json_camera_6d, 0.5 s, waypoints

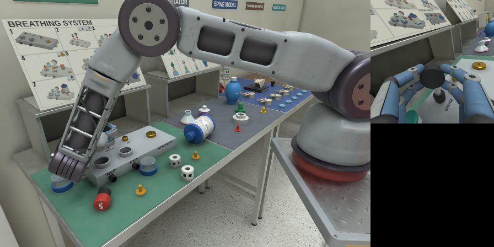R -290 21 799, -5 -31 95, 97 22 12, 30, tips 19 -22 146, 18 24 146, -18 23 146, -18 -24 146. Base. Camera 472, 0 -91 -42
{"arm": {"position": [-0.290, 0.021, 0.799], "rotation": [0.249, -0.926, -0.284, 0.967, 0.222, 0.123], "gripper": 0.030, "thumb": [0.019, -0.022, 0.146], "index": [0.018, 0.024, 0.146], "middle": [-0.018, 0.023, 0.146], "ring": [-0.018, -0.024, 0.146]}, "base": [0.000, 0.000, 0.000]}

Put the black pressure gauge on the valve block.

{"arm": {"position": [-0.289, 0.021, 0.799], "rotation": [0.233, -0.928, -0.290, 0.971, 0.207, 0.117], "gripper": 0.033, "thumb": [0.019, -0.025, 0.146], "index": [0.018, 0.025, 0.146], "middle": [-0.018, 0.025, 0.146], "ring": [-0.018, -0.025, 0.145]}, "base": [0.000, 0.000, 0.000]}
